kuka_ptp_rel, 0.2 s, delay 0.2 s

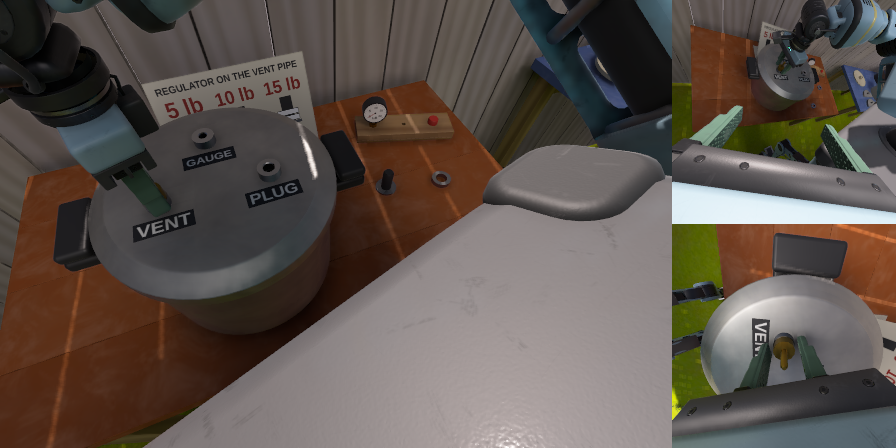R joints 149 8 -116 89 -58 72 155, 498 -3 247, 0 0 -100, 100 6 0, 37. L joints 117 88 -21 139 -45 79 39, 273 239 478, 45 -62 -65, -59 -75 31, 110. Torso joints 371. Base. Head -36 57. Camera 183 -41 539, 44 -32 -84, -59 -81 0

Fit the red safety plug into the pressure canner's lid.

R: PTP_REL {A1 1.28, A2 0.29, A3 1.18, A4 -0.71, A5 1.13, A6 1.98, A7 -0.55}
L: PTP_REL {A1 0.02, A2 0.08, A3 0.04, A4 0.04, A5 0.09, A6 -0.03, A7 -0.01}
